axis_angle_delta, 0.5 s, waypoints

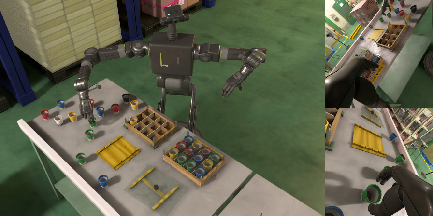R 488 -446 921, 0 0 -100, 90 44 0, 57, tips 15 11 125, 23 83 125, 6 83 125, -10 40 66, -21 39 60. L 352 399 1118, 0 1 -100, -50 87 0, 96, tips 15 12 123, 21 -106 124, 4 -106 125, -13 -107 122, -28 -104 102. Base. Camera 1808 300 2265, -73 -16 -66, -18 98 -4

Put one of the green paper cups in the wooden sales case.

right position: 0.0 0.0 -1.4; rotation: -0.16 -0.92 -0.37 0.1; gripper: 4.0; thumb: 0.0 0.8 0.0; index: 0.0 -1.0 0.0; middle: 0.0 -1.0 0.0; ring: 0.0 0.0 -0.1; little: 0.0 0.0 0.0
left position: 0.0 0.0 0.0
base: 0.0 0.0 0.0
